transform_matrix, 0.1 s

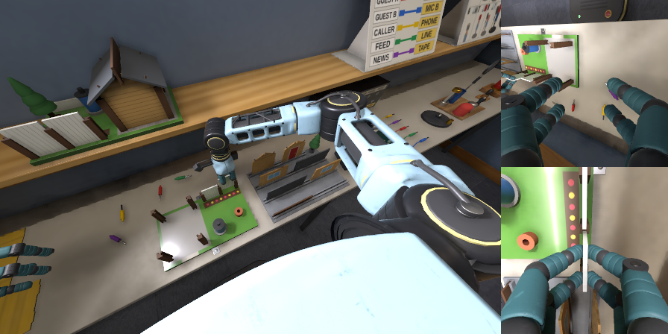R 458 -94 878, 2 1 -100, 100 1 2, 0, tips 19 -6 131, 19 8 131, -19 8 131, -19 -7 131. L 345 365 1002, 0 -50 -87, 0 87 -50, 49, tips 19 33 131, 19 -33 131, -19 -33 131, -19 33 131. Base. Head -26 54. Camera 118 -31 1412, 52 -26 -81, -44 -90 0
right matrix: -0.012 1.000 0.016 0.458 1.000 0.012 0.009 -0.094 0.009 0.016 -1.000 0.878; gripper: 0.000; thumb: 0.019 -0.006 0.131; index: 0.019 0.008 0.131; middle: -0.019 0.008 0.131; ring: -0.019 -0.007 0.131
left matrix: -1.000 0.002 -0.002 0.345 0.003 0.866 -0.500 0.365 0.001 -0.500 -0.866 1.002; gripper: 0.049; thumb: 0.019 0.033 0.131; index: 0.019 -0.033 0.131; middle: -0.019 -0.033 0.131; ring: -0.019 0.033 0.131
base: 0.000 0.000 0.000
head: -0.456 0.949

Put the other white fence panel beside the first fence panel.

right matrix: -0.012 1.000 0.014 0.458 1.000 0.012 0.008 -0.095 0.008 0.015 -1.000 0.850; thumb: 0.019 0.016 0.118; index: 0.019 -0.023 0.108; middle: -0.019 -0.027 0.106; ring: -0.019 0.026 0.107
left gripper: 0.050; thumb: 0.018 0.033 0.131
